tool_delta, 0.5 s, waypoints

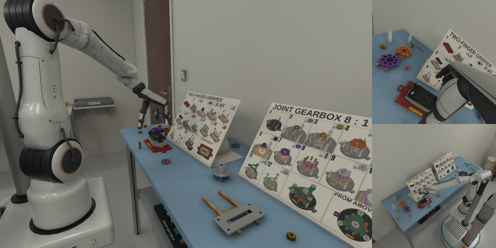R -158 270 992, -1 100 0, 90 1 44, 100, tips 21 -16 175, 22 148 176, 9 62 106, -14 57 94, -30 55 85. Base. Camera 387, 0 26 96, 100 1 0

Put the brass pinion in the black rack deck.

R456506497501500501476t500517501i500482502m500500500r500500499l501500499 B500500500
